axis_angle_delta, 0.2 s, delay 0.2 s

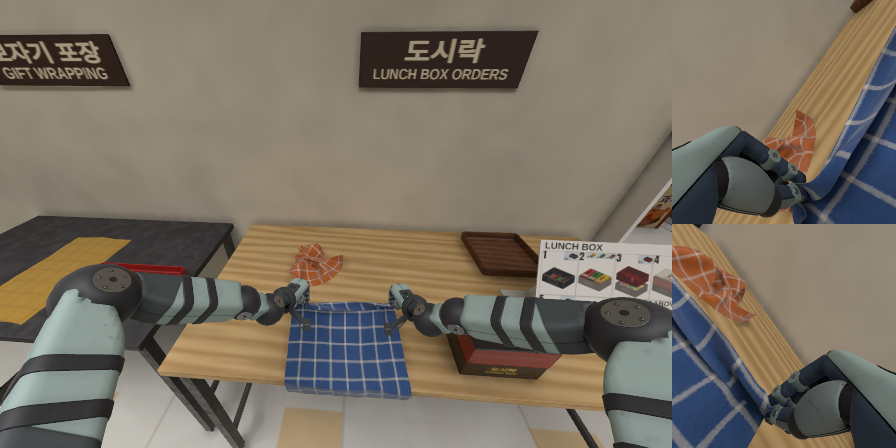R 624 -134 93, 33 7 -94, 92 20 34, 0, tips 9 35 104, 18 41 105, 3 43 106, -11 38 102. L 623 132 94, 32 -8 -94, -91 24 -33, 0, tips 11 -31 105, 19 -40 105, 3 -40 106, -11 -39 102. Base. Camera 144 6 695, 83 5 -56, 7 -100 0

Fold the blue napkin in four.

right position: 8.9 0.1 -1.2; rotation: 0.22 -0.98 0.01 10.8; thumb: 0.5 1.5 -0.6; index: -0.2 -1.1 -0.5; middle: 0.0 -0.5 -0.3; ring: 0.0 0.0 0.0
left position: 8.9 0.0 -1.4; rotation: -0.26 -0.97 0.00 10.7; thumb: 0.2 -1.8 -0.7; index: -0.3 0.9 -0.4; middle: 0.1 0.5 -0.3
